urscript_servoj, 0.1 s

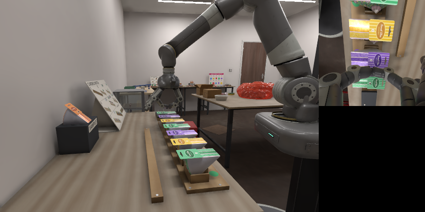R joints 8 18 -7 105 -15 66 -52, 560 -122 903, 2 0 -100, 95 31 2, 0, tips 0 -13 158, 30 114 166, 0 9 160, -30 114 166. Torso joints 619. Base. Camera 453 682 1071, 18 -96 -19, -98 -18 -1
servoj([0.1401, 0.3173, -0.1208, 1.8296, -0.2623, 1.1488, -0.9128])
rq_move(255)
set_thumb([0.000, -0.013, 0.158])
set_index([0.030, 0.114, 0.166])
set_middle([0.000, 0.009, 0.160])
set_ring([-0.030, 0.114, 0.166])
set_torso([0.619])
set_base([0.000, 0.000, 0.0000])

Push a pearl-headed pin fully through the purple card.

servoj([0.1414, 0.3229, -0.1188, 1.8305, -0.2572, 1.1451, -0.9139])
rq_move(254)
set_thumb([0.000, -0.011, 0.157])
set_middle([0.000, 0.006, 0.159])
set_base([0.000, 0.000, 0.0001])
